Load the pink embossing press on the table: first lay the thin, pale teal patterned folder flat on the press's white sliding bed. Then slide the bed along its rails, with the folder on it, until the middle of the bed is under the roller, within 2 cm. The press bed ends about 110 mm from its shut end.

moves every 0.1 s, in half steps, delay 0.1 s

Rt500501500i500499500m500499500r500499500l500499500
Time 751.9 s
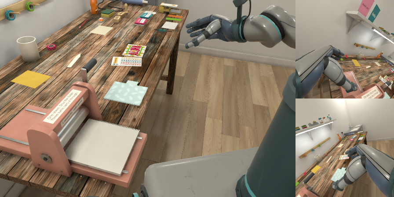C538 R531570417415551513513496599093t515490622i521603619m504605623r487605619l472601598e641558339 L405573337528544585594505466093t515510622i521397619m504395623r487394619l472398598e437624240

R494506503503498499500t500512500i500489503m500488500r500488500l500492504
R482518508508496498500i500490503
R465536517516496495500t500511500m500489500r500490499
R446554527523492492500t500511500i500492502m500488500r500490500l501495502
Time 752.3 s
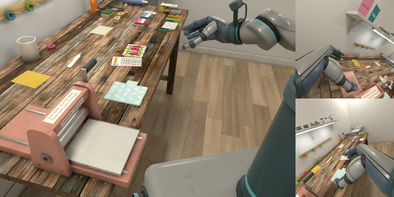C538 R528573418416552514511491599078t515501622i521594622m504594623r488594620l472594602e640558341 L406573336528544585594505466093t515510622i521397619m504395623r487394619l472398598e437624240

R434568532528490491500t500511500i500489501m500488500r500488500l501494502
R429574533533488491500t500509500i500488501m500488500r500488500l500494502
R427574532534488492500t500506500i500489500m500488500r500489500l500495502
R427574532533490494500t500505500i500490500m500487500r500488500l500496502
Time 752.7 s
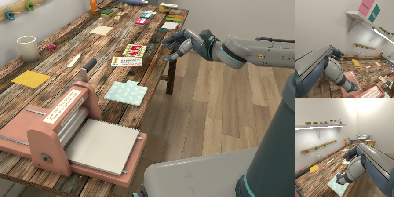C538 R514588426419555519501469595053t515513622i521581623m504579623r488580620l472588604e630559352 L405573337528544585594505466093t515510622i521397619m504395623r487394619l472398598e437624240

R426574534532490493500t500505500i500491500m500487500r500488500l500494502
R425574536533488491500t500506500i500486500m500487500r500487500l500490502
R428572535534488492500t500507500i500486499r500488500l500489502e440586545
R429574536534490492500t500507499i500492499m500494499r500494500l501489501
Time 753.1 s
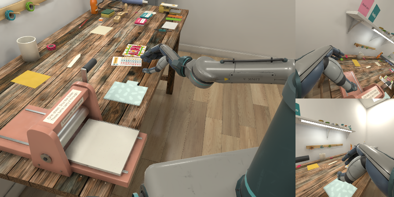C538 R498604434421556525489447584030t515520622i521567623m504563623r487564620l472578607e617572366 L405573337528544585594505466093t515510622i521397619m504395623r487394619l472398598e437624240

R431574537534492492500t500511500i500495499m500497500r500496500l501484500
R427574537534490492500t500512500m500498500l500488500
R435570534531490494500t500511500i500499500l500495500
R448562528525494496500t500505500l500497500
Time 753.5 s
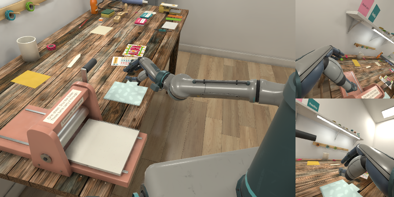C538 R482620442423555532477429567012t515532622i521559622m504558623r487559620l472562608e601592373 L405573337528544585594505466093t515510622i521397619m504395623r487394619l472398598e437624240

R466550520518498496500t500503500i500499500l500498500
R484536512510498499500t500502499i500501500
R497528505t501507497i500497499m500498499
R501524503t500501500i500499500m500500499
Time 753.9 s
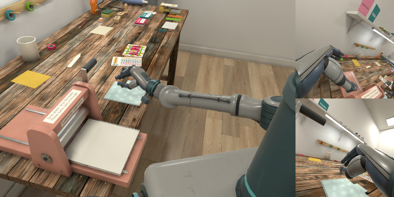C538 R475630445423553535473423557007t515537622i521560622m504558623r487558620l472560608e590605372 L405573337528544585594505466093t515510622i521397619m504395623r487394619l472398598e437624240

R500522500500502500500m500501500
R500522500e496516495
R500522500
R502520501
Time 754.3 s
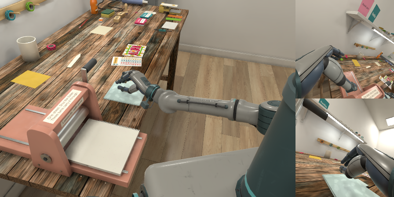C538 R475635445423553536473422557006t515537622i521558622m504558623r487558620l472560608e589608371 L405573337528544585594505466093t515510622i521397619m504395623r487394619l472398598e437624240

R501516503
R499512502
R498506499
hold
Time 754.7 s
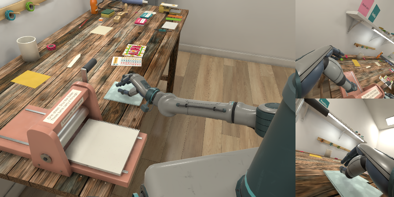C538 R475639445423553536474422557006t515537622i521558622m504559623r487558620l472560608e588610371 L405573337528544585594505466093t515510622i521397619m504395623r487394619l472398598e437624240

hold
Rt500501500i500499500m500499500r500498500l500499500
R500504500t500505500i500495499m500495500r500494500l500495499
R500508500r500494500
R500512500t500505500i500495499m500495500
R500512500t500504498i500498499m500499499l500498500
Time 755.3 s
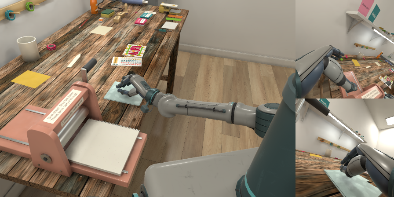C538 R475639445423553536474422557000t515541622i521555621m504555623r487553620l472556607e588610371 L405573337528544585594505466093t515510622i521397619m504395623r487394619l472398598e437624240

R500510500t501514493i499492497m500496498
R502510501t503525487i499486495m501493497
R502512501t502514494i499491497m500496499
R500512500t501504499i499497499m500500501
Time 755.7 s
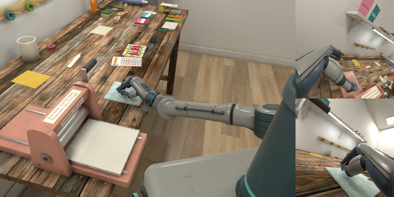C538 R475642445423553536474422557000t515546620i522553621m504551622r487552620l472554607e587611370 L405573337528544585594505466093t515510622i521397619m504395623r487394619l472398598e437624240

R500512500t501500500i498499499
R498512499t501502499m500499500
R498512499
R500512500
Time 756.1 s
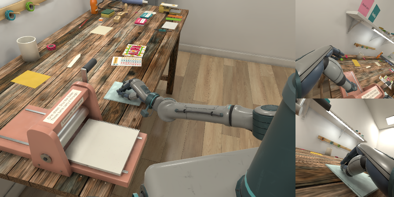C538 R475644445423553536474422557000t514544621i521553621m504552623r487552620l472554607e586612370 L405573337528544585594505466093t515510622i521397619m504395623r487394619l472398598e437624240

R502512501r500499499
R500500500t501506498i500496498m500498499
Ri500495498
Rt501506498
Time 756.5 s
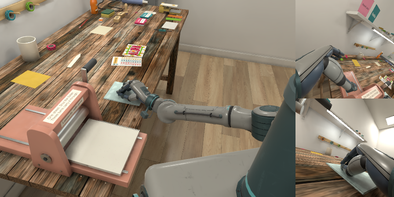C538 R475645445423553536474422557000t515545621i522554621m504551623r487553620l472554607e585612370 L406573336528544585594505466093t515510622i521397619m504395623r487394619l472398598e437624240

Rt501507498
hold
Ri499495498
hold
R503504499t501503499i499496499m500499500r501500500
R504506500r501500500
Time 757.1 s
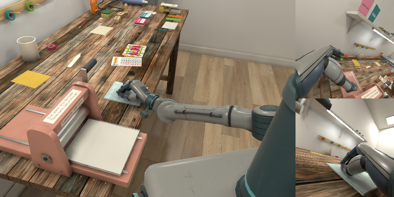C538 R475645445423553536474422557000t514545621i522554620m504551623r487552619l472554607e585612370 L405573337528544585594505466093t515510622i521397619m504395623r487394619l472398598e437624240

R514506496r500499500
R526506494t501506498i499494498m501498499
R537506491t501505498
R545506489
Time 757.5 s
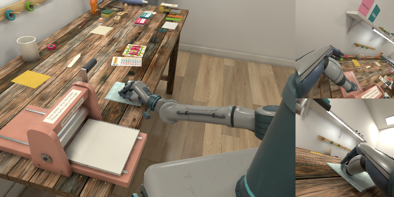C538 R478646444423553536474422557000t515546621i522554621m504552623r487554620l472554607e588612370 L405573336528544585594505466093t515510622i521397619m504395623r487394619l472398598e437624240

R549504486
R549504486t501505498r500497499
R544506488e545500489
R537504491
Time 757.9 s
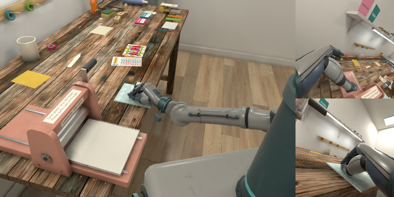C538 R488646442423553536474422557000t515546621i521554621m504552623r487553620l472554607e599610369 L405573336529544585594505466093t515510622i521397619m504395623r487394619l472398598e437624240

R522492494
R508476498
R500476500t501506497
Rt502507497i499493498
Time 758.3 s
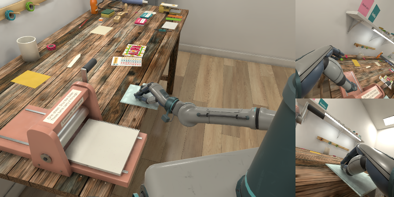C538 R493644440423553536474423557000t515545622i521554621m504552623r487551619l472554607e605609367 L406573337528544585594505466093t515510622i521397619m504395623r487394619l472398598e437624240

R500498500t502509496
Rt502510495i499492497m500497498
Rt502511495r500499500
R509494500503496499500t502506497i500496499m500501499r500503500l500503500
R523488499505492498500t501493500i500506501m500507500r500509501l500506501
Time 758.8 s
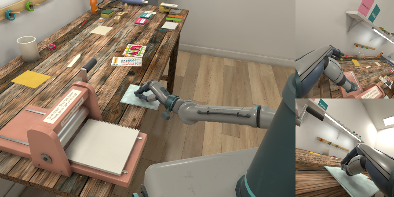C538 R493642440423553536474423558000t514545621i521553621m504551622r487551619l472554607e605609368 L405573337528544585594505466093t515510622i521397619m504395623r487394619l472398598e437624240

R547484499513488498500t501481501i500510502m500515501r500520502l499514501
R565482498519482499500t501481501i500514502m500511500r500514500l500514500
R579488494521476500500t500487501i500511501m500511500r501506499
R586498494522474498500i500506500r500503499l501505500
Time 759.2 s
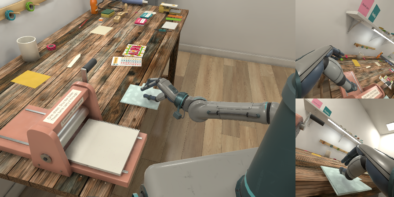C538 R502639440421551534468418547018t515531622i521564623m504564623r487567621l472567608e612603367 L405573337528544585594505466093t515510622i521397619m504395623r487394619l472398598e437624240

R583506496522474498500e525476493
R575512497522474498500m500501500l500502500
R550526496518474496500
R522538501516476493500e464498519
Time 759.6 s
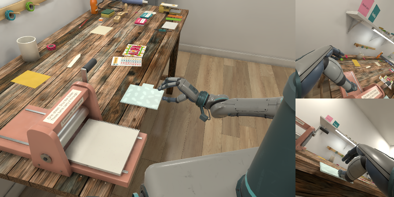C538 R520639438416547527460412526029t515525622i521569623m504570623r487570620l472572608e618597365 L406573337528544585594505466093t515510622i521397619m504395623r487394619l472398598e437624240

R495540504511482492500e450500524
R478534506508488493500e446502522
R466522508505492496500e446502518
R459508511e450500515
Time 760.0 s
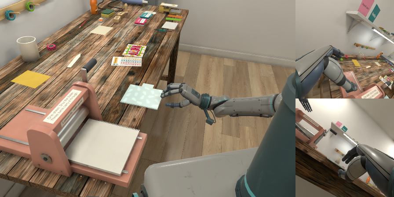C538 R521647438415549519452413512030t515525622i521569623m504570623r487570620l472573608e609597370 L405573337528544585594505466093t515510622i521397619m504395623r487394619l472398598e437624240

R465502510501500498500
R475500507
R487500502
hold
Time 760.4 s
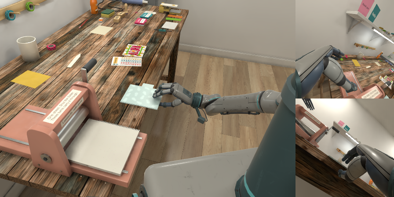C538 R514648440415550518451413510030t515525622i521569623m504570623r487570620l472573608e600597372 L405573337528544585594505466093t515510622i521397619m504395623r487394619l472398598e437624240

R500500500
hold
Rt500505500i500497500m500497500r500495500l500499500
Rt500506500i500495500m500495500r500494500l500498500
Rt500506500i500495500r500494500l500497500
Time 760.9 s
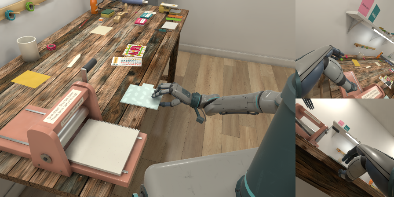C538 R513648440415550518451413511025t515528622i521568623m504568623r487567620l472572608e600598372 L405573337528544585594505466093t515510622i521397619m504395623r487394619l472398598e437624240

Rt500505500i500495500m500495500r500494500l500497500
Rt500505500i500495499m500495500r500494500l500497500
Rt500505500i500495499m500495500r500494500l500496500
Rt500504499m500495500r500494500l500495500
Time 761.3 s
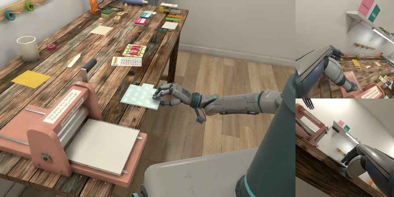C538 R513648440415550518451413511012t515534622i521561622m504562623r487560620l472568608e600598372 L405573337528544585594505466093t515510622i521397619m504395623r487394619l472398598e437624240

Rt500505500i500499500m500495500r500494500l500494500
Rm500495500r500495500l500493500
Rt500499500m500495500r500499499l500493500
Ri500496499m500500499l501493499
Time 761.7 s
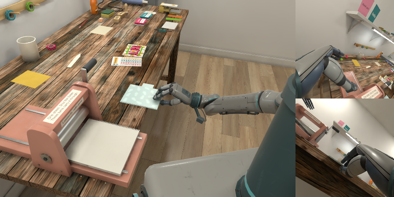C538 R513648440415550518451413511006t515537623i521559622m504557623r487554620l472560608e600598372 L405573337528544585594505466093t515510622i521397619m504395623r487394619l472398598e437624240

Rm500501499l501495499
Ri500496499
hold
Ri500501500
Rt501511496i500497499m500498499
Rt503522490i499491497m500494498r501498499
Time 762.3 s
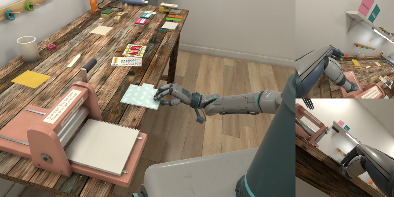C538 R513648440415550518451413511005t515536622i521556621m504557623r487555619l473554607e600598372 L405573337528544585594505466093t515510622i521397619m504395623r487394619l472398598e437624240

Rt504531483i499484494m501491496r501496498
Rt504528485r501495498
R500496500m501491496
R500490500
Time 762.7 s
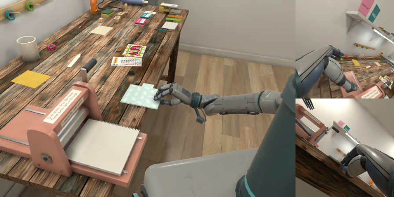C538 R513648440415550518451413510000t516540621i522555621m505556622r488554619l473554607e600598372 L405573337528544585594505466093t515510622i521397619m504395623r487394619l472398598e437624240

R497476501500500500500
R496460500501500503500i498485494
R494440499501500507500
R490426494502500513500
